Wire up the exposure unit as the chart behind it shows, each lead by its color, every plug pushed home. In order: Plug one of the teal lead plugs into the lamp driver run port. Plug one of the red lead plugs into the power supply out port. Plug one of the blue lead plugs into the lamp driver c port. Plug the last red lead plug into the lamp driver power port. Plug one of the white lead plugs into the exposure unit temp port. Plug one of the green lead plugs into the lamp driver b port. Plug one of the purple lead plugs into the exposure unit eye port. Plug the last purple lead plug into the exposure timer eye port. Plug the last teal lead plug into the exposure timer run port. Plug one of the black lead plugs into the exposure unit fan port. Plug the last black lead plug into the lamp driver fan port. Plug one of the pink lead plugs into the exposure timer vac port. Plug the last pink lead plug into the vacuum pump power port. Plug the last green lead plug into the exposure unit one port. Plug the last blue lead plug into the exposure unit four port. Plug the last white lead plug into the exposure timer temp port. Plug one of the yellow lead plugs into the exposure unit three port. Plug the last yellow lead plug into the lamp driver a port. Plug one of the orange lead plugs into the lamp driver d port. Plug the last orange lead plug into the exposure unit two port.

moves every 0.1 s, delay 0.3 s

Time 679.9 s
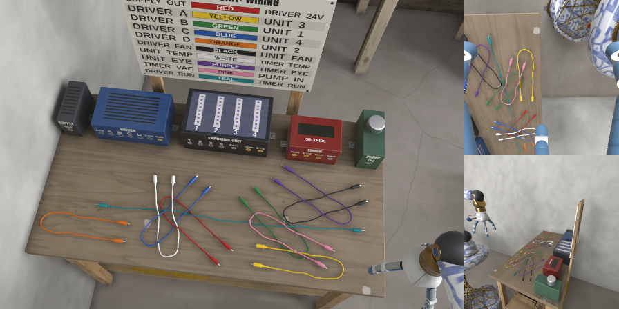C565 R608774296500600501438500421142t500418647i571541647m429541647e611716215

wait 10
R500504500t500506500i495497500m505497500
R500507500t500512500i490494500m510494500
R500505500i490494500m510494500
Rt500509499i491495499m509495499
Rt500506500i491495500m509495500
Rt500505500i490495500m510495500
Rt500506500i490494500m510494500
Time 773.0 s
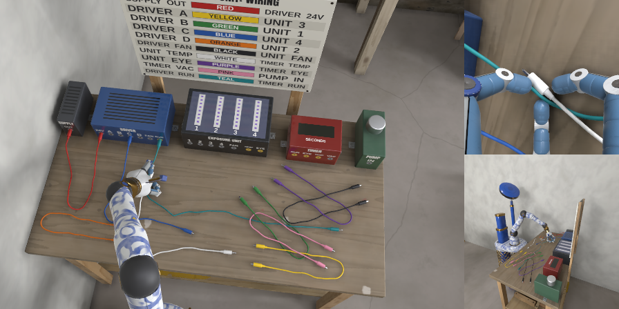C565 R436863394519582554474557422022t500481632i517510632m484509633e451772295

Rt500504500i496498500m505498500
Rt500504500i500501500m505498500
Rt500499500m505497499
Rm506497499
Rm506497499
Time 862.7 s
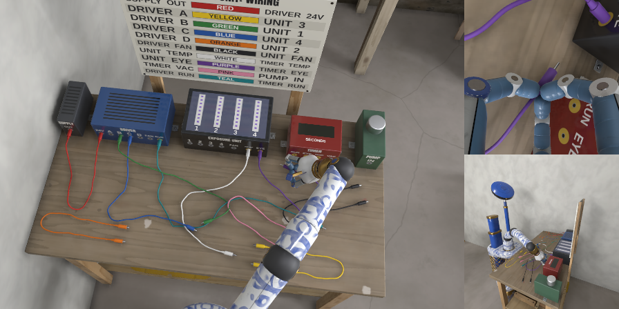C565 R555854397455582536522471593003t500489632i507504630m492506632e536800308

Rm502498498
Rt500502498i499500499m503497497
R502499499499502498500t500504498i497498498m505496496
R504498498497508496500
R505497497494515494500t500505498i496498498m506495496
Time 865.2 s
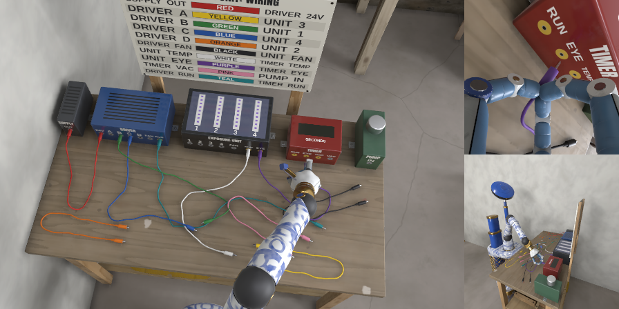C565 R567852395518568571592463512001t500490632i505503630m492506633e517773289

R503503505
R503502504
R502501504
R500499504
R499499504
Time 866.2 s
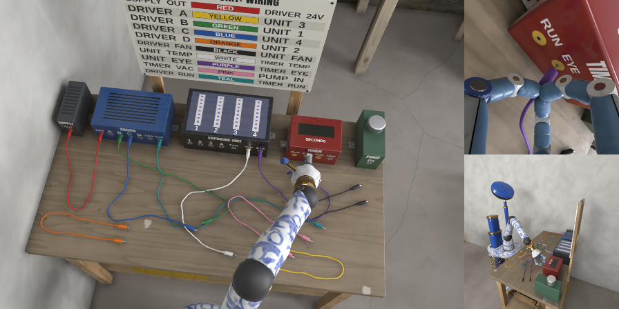C565 R567853399516570570592464514001t500490632i505503630m492506633e517776294

R500500502
R500500505
R500500508
R500500509
R500500510
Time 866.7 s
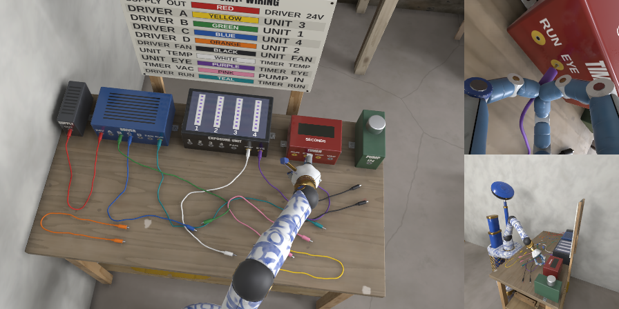C565 R567852400516570570592464514001t500490633i505502630m492505633e517776295

R501501511
R501501512
R501500509
R501501508
R500501505
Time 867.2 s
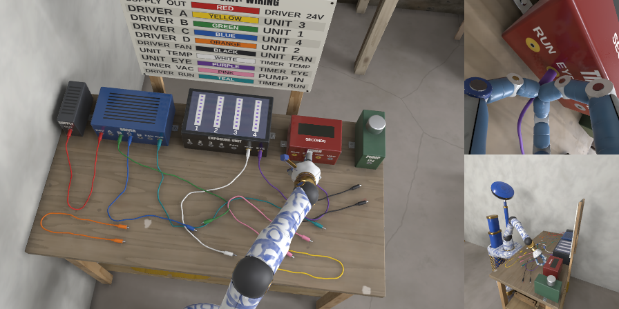C565 R567852402516570569592465514001t500489632i504502630m491505633e516778297

R500501501500500500500
R500501500t500506496i497499497m509495493
R500501499t500500499i504502501m502499497
R500501498t500496500i509505503m497502499
R499500497t500495500i509505503m495502499
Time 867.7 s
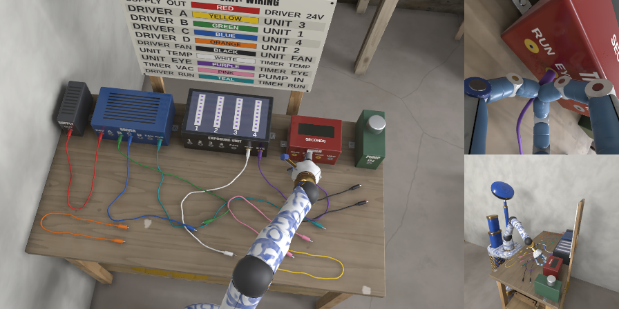C565 R567852403516570569592464515001t500490632i504502630m491505633e516777297

R499497495t500495501m494502501
R499493493i504503502
R498489489t500497500i504502500m497502500
R497485485
R497479481i502501500
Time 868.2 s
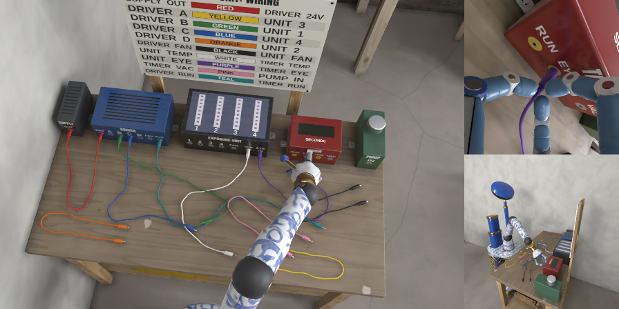C565 R567852401516570570592464515014t500485633i513507632m487507632e516776294

R497478479
R498486486
hold
hold
hold
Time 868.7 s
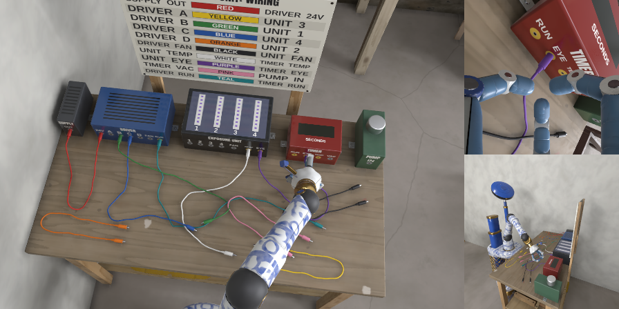C565 R565842391516570570592464514020t500482632i516509633m485509632e512770286

R500501495495504501500t500497500i502501500m497501500
R500504491490509503500t500496500i503502500m497502500
R500504490486515505500
R501504489483519506500
R501504488482523507500
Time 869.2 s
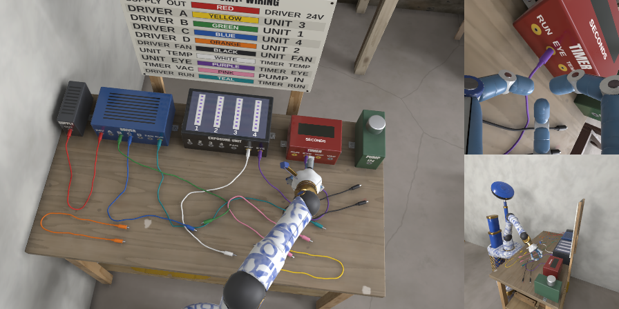C565 R565843390518574565593467512022t500481632i516509633m484509632e509770287

R502504486483526509500
R502504484486528509500
R503504482489529509500
R502503481492530507500
R502502481495531505500
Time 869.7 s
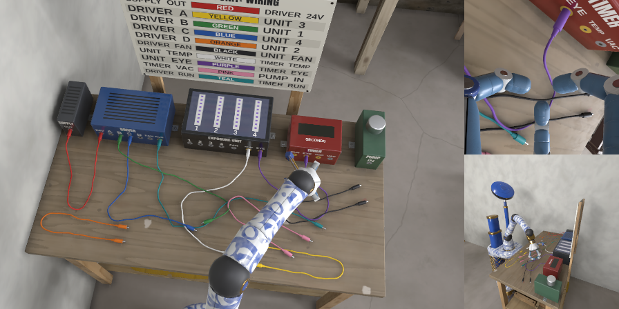C565 R566845381524592532596481481027t500478632i519511633m482511632e502775299

R502501480498532502500
R502501479500531499500
R501502479500531495500
R501502480500531492500
R500505482499529489500
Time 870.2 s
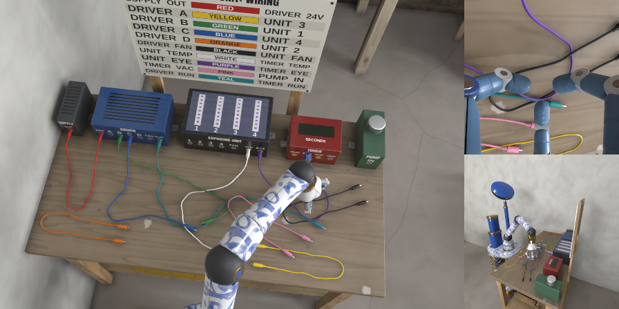C565 R567847369527596507568487427027t500478632i519511633m482511632e498777303

R500507483498528487500
R500510487496527485500
R500513490495524486500
R501518495495517489500
R501520497496510493500
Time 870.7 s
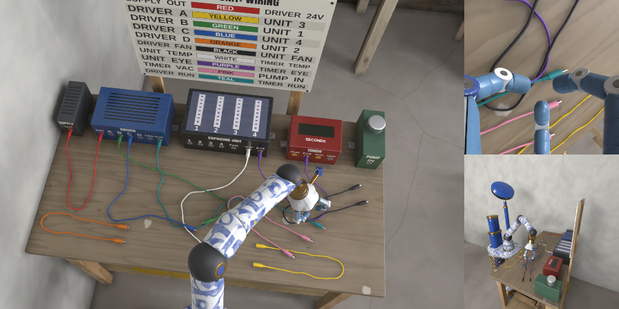C565 R568850359542590489520478405027t500478632i519511633m482511632e486782308

R500513499498504496500
hold
R500500499500500500500
hold
hold
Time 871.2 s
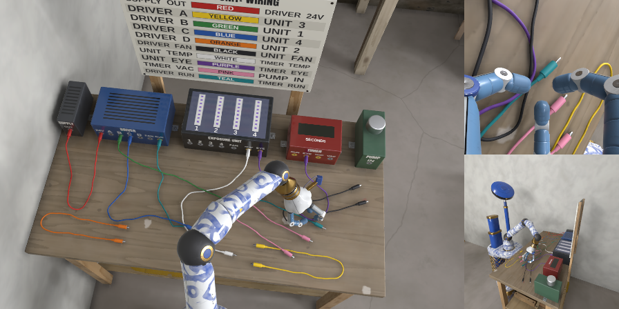C565 R568857356551582473495471404027t500478632i519511633m482511632e481790316

hold
R505503497500499500500
R509506493500498500500
R510509492500497500500
R509510493500497500500
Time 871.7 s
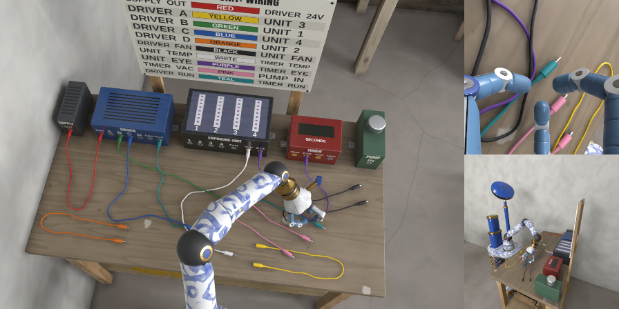C565 R569858356551582473495472404027t500478632i519511633m482511632e482790316

R506510495
R503509498t500503501i497498500m502499501
R501506499t500505501i495497500m504497501
Rt500505500m504497500
R500502499t500504500i495497500m505497500
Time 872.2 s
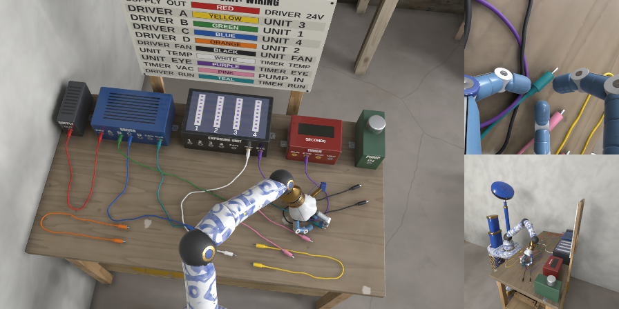C565 R573863353552582475498471404026t500479632i518511633m482511632e483790316

Rt500503500i495497500m505497500
R500502500t500503501i495497500m505497500
Rt500503501i495497500m505497500
Rt500503501i498499500m501500500
Rt500504500i500500499m500500499
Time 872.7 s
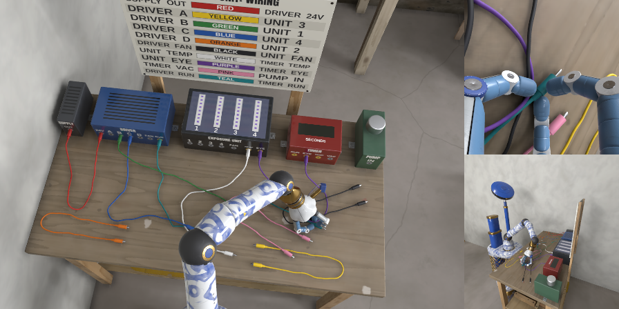C565 R573864353552582475498472404011t500486632i511506633m488507633e483790316

Rt500505500
Rt500505500
R501498499t500500499i499500500m502498499
R501495499t500501498i495498498m505496497
R500493499t500502498i494497497m507495496
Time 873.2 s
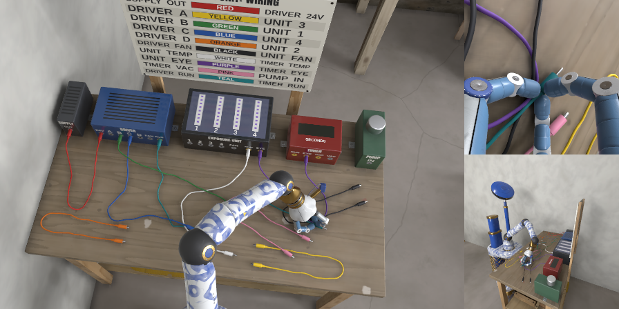C565 R573864353552582475498472404007t500491633i510506632m489508633e483790316

R500491500
R500488500t500504498
R500487500i498498499
R500485500i497498499
R500485501m505496496
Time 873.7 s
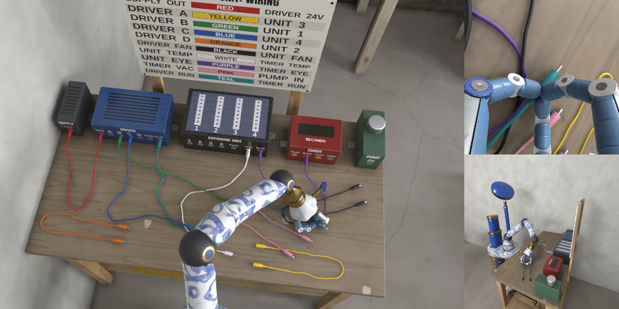C565 R574859352552582475498472404002t500491632i506504630m491506632e483788315

R500490500t500504497
Rt500505497i497498498m506496496
hold
hold
hold
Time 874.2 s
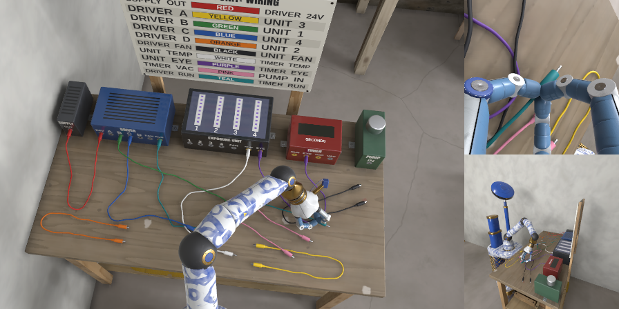C565 R574854353552582475498471404002t500491633i505503630m491506633e483787313

hold
R500501500
hold
hold
Ri496498498m506495495
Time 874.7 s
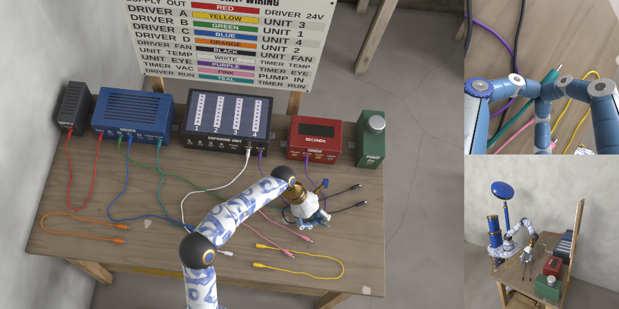C565 R574854353552582475498471404002t500491633i505503630m491506633e483787314

hold
R500499500500499501500t500506496i495497497m508494494
R498493503501495504500t500507495i494496496m509493493
R496487506503489507500t500508495i494496495
R495484509504482511500i493496495m510493492
R495484511504477514500
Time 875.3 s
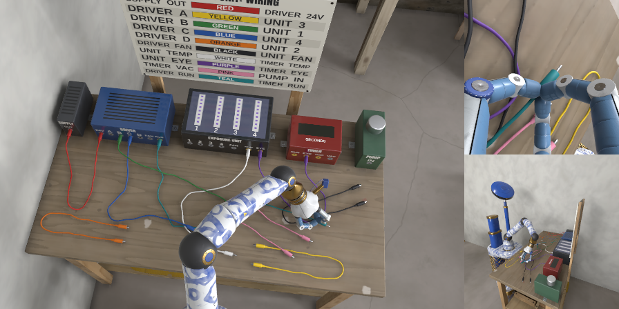C565 R573853353550583477502472404001t500491633i505503630m491506633e484785312

R494484513502474515500t500509494i492495494m511492491
R492485516501472514500
R490488520500470512500
R489492522499468510500
R488497523499468506500
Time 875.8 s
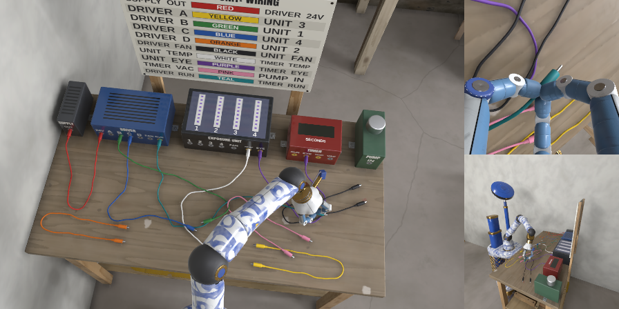C565 R570846360536593498543481412001t500491633i505503630m492506633e494776301

R488501523500468502500
R487504523502468499500
R487505522505469496500
R488507520508470493500
R489508519511471492500
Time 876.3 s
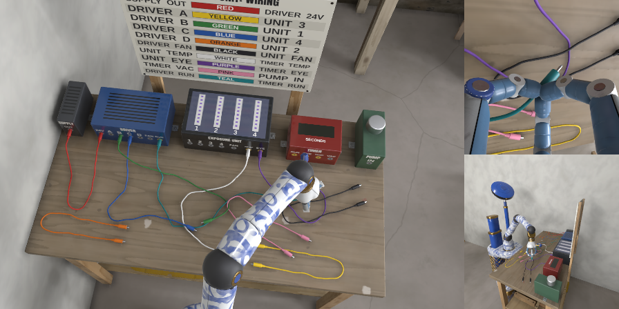C565 R563843372522597513587486453001t500491633i505503630m492506633e499775300

R490510517515472492500
R491511516518473493500
R494510515519476494500
R498509516519480494500
R501509519514487496500
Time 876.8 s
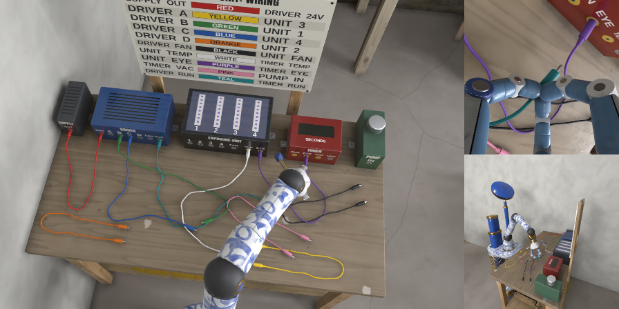C565 R556848386519586548596475507001t500491633i505503630m492506633e502770291

R503509521508494499500
R501507515
R501502505
hold
hold
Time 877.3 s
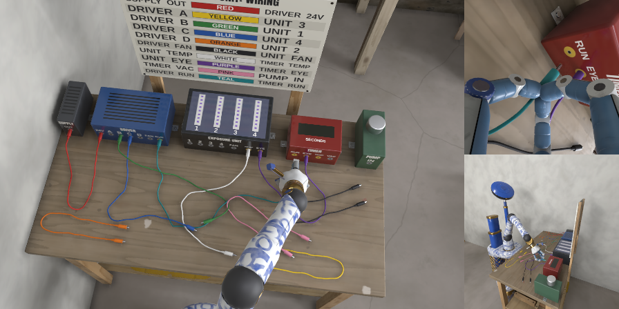C565 R556852396512573567591466522001t500491633i505503631m492506633e512772290

R499498505
R499497509
R501500508
R504504505
R503503504
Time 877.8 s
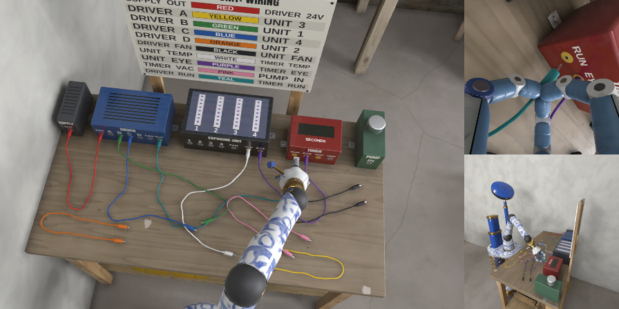C565 R556852397511573568592466521001t500491633i505503631m492506633e512773292

R501501504
R500499504
R500499504
hold
hold
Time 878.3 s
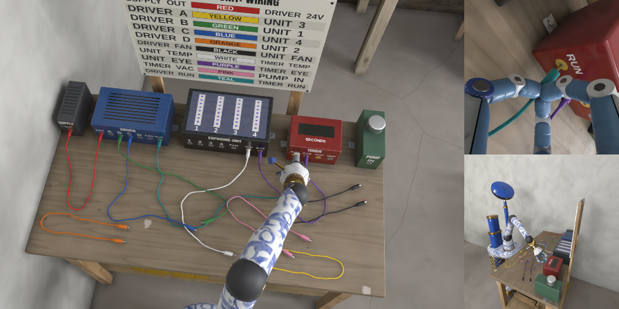C565 R557853400511573568592466521001t500491633i505503630m492506633e512774294

R500500505
R500500508
R500500509
R500499510
R501500511
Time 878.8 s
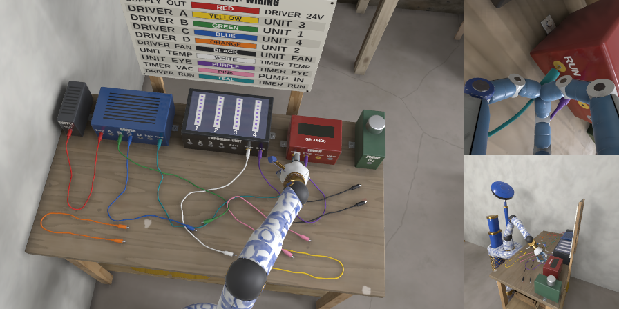C565 R557853402511573568592466521001t500491633i505503630m492506633e512775295

R501501512
hold
hold
R500500505
R500500502i493496495
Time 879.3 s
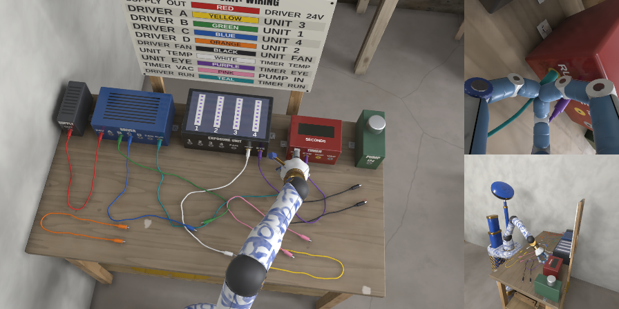C565 R557852404511573567592466521001t500490633i504502630m491505633e512776297

R500501500t500507495i497498497m509496493
R499501499t500500498i504502501m502499497
R499500499t500495499i508504502m497502499
R499499498t500494500i509505503m495502500
R499497495t500494501m495502500
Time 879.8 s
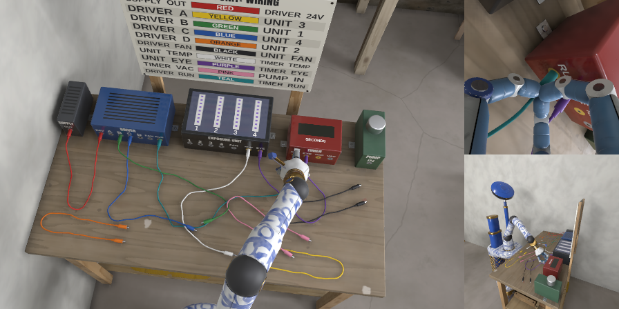C565 R557853403511573568592466521001t500490633i505503630m491506633e513776296

R499494493t500498500
R499488489t500497500i503502500m497502500
R498484485
R498479480i502501500
R498478479
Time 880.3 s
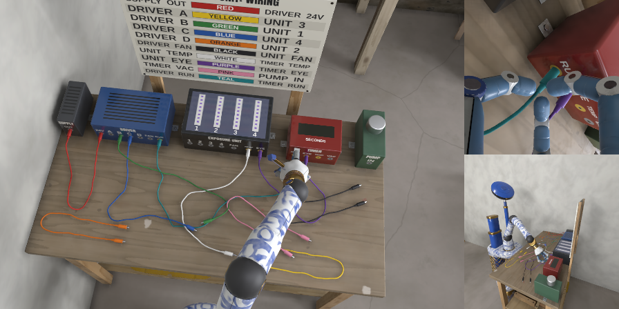C565 R556850400511573568592466521016t500484632i514508633m486508632e511773293

R498485487
R499495496
hold
hold
R508503497495504501500t500497500i502501500m498501500
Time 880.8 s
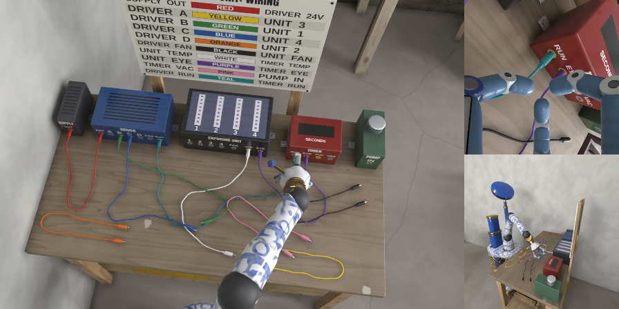C565 R555841392512572568592466521020t500482632i515509632m485509633e508769285

R518506493490509502500t500496500i503502500m497502500
R526509491486516504500
R533509490484522505500m498501500
R541508491486527505500
R548506492489531504500
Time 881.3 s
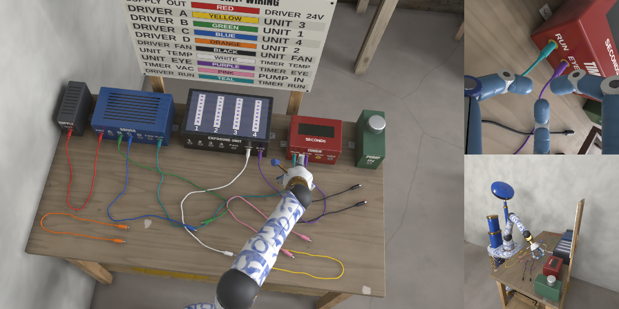C565 R563844389517581556595472512026t500479632i518510632m482511633e507771291

R551504494495532502500
R551504495501532498500
R547509494505531493500
R540515494506528490500
R526521496505519491500
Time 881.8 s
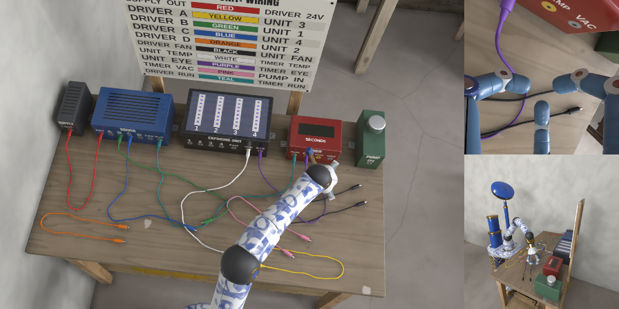C565 R589848384534590529590478462027t500478632i518511633m481511633e511784308

R513524498503511493500
R505516499
R501506499500501498500
hold
R499500500
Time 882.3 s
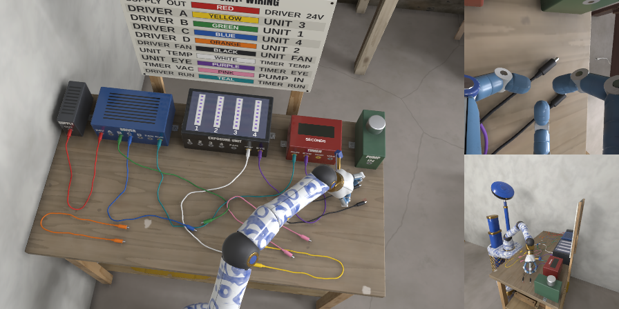C565 R602857382553583521570472435027t500478632i518511633m481511633e509792316

R500500501
R506503502501499500500
R511507503501498500500
R512509504500498500500
R511510504500498500500
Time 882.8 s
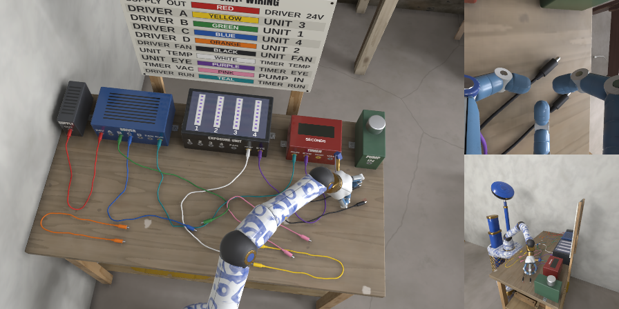C565 R602858382553582521570471435027t500478632i518511633m481511633e510792316

R508510502
R503509501t500503500i498498500m502498500
R501506500t500506500i496497500m504497500
R500504499
R501504499t500504500i496498500m504498500
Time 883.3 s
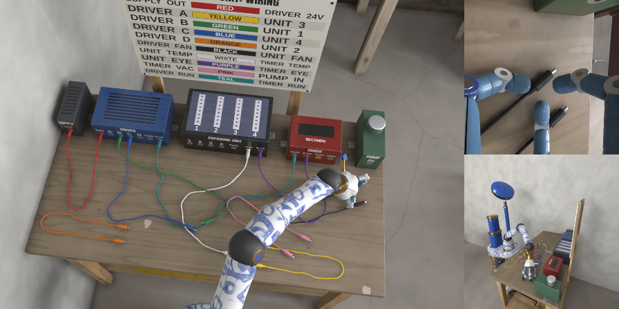C565 R608863384552582523572471437027t500478632i518511633m481511633e514796317

R501504500t500503500i496498500m504497500
Rt500503500i496498500m504497500
R501504499t500503501i496498500m504497500
R501504499t500504501i496497500m504497500
Rt500499501i499500500m504497500
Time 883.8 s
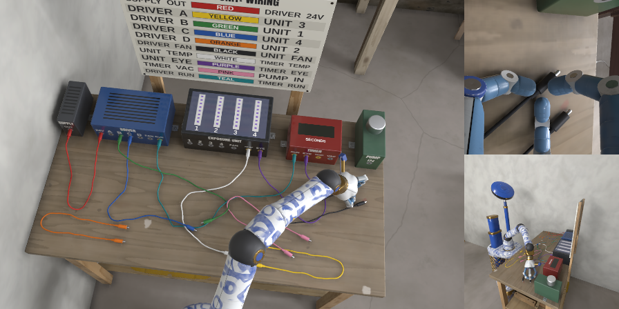C565 R607863384552582523572472437014t500485632i513507633m487508633e514796317

Rm502498500
Rt500502498i496498498m502498498
R501501500t500504497i494497496m504498496
R501498500
R501494499t500504498i496498498
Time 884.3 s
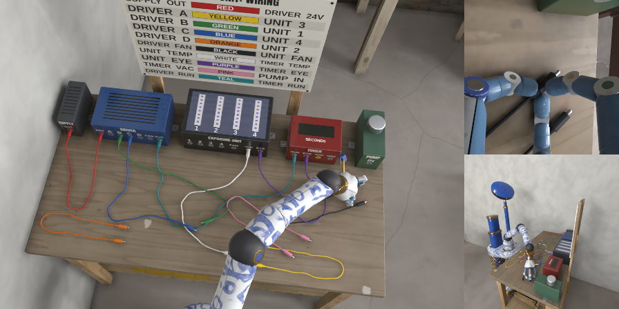C565 R607864384553582523572472437010t500486633i512507633m491505633e514796317

R501491498m504497497
R500489498t500503499i500500501m504496497
R500487498
R499484497t500504498
R499484497i497498499m504496497
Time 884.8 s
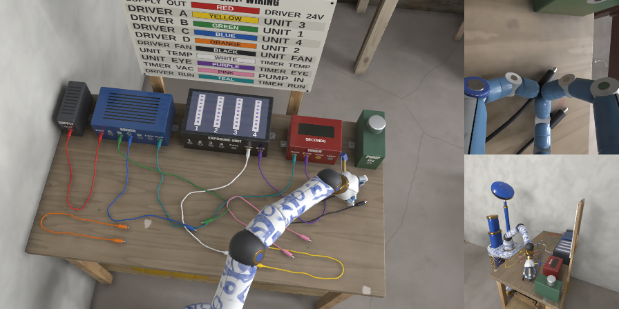C565 R608861383553582523572472437005t500488632i508504630m492506632e514795317

R500490498
hold
hold
hold
hold
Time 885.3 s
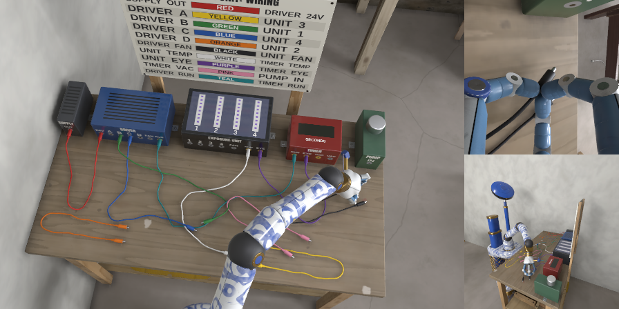C565 R608854382553582523572471437004t500488632i507504631m492506632e514793315

R497491497500498501500t500505497i497499498m506495495
R494481494499497501500t500506497i496498498m507495495
R492471491499495502500i496498497
R490465490498493504500t500505497i497499498
R490461488498491504500t500506496i496498497m508494494
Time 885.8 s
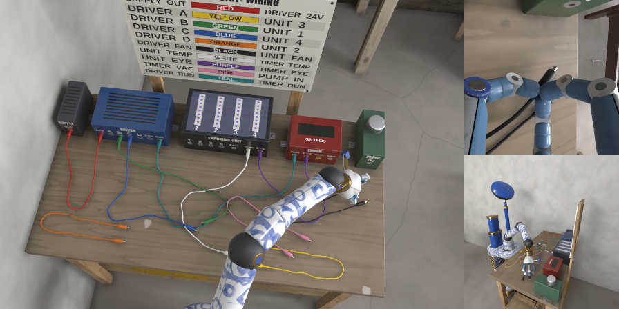C565 R607852381552582524573472438002t500489632i506503630m492506632e513790313

R488459488498491504500t500507496i495497497m509493493
R487459488498491504500t500508495i494497496m510493492
R484461490497491503500i493496495m511492491
R476467494498491503500t500509494m512492491
R468474498498491502500
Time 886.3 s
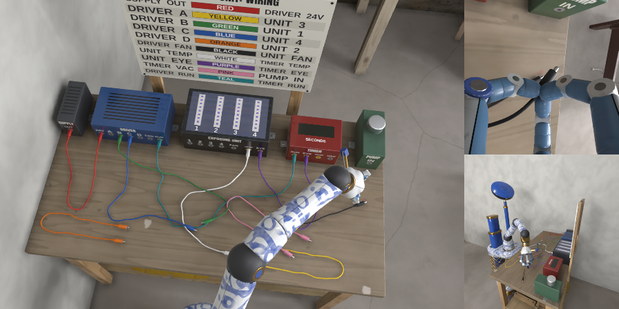C565 R600829375542586528584475452001t500490633i505503630m492506633e513780302

R462486503498491502500
R458497508499491502500
R458503509499491501500
R457507507499491500500t500508495i494496496m510492492
R458511505500491500500t500507496i495497497m509493493
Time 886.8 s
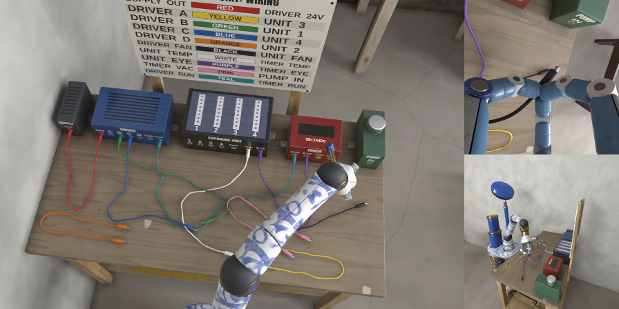C565 R584819374534588532591476467001t500490633i505503630m492506633e506773295

R458513504501491500500
R459514503501491500500t500507495i494497496
R459514503501491499500i495497496
R459514503502491499500
R459514503503491499500
